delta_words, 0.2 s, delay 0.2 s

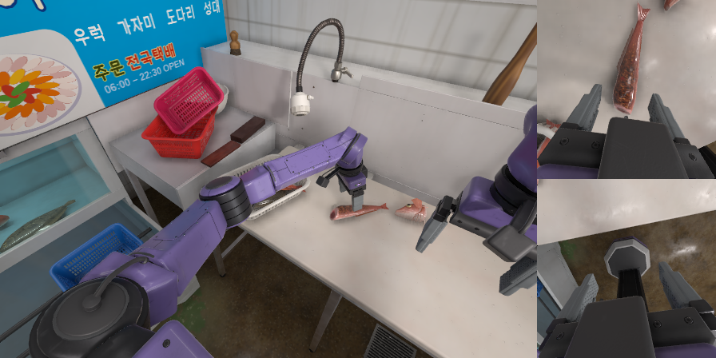R 277 321 181, 0 100 0, 79 0 -61, 94. L 254 557 528, 25 97 6, 24 0 -97, 72. Camera 751, 0 67 74, 100 0 0

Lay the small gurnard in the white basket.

R right 0 L right 13 down 56 away 5 ccw 1 tipleft 1
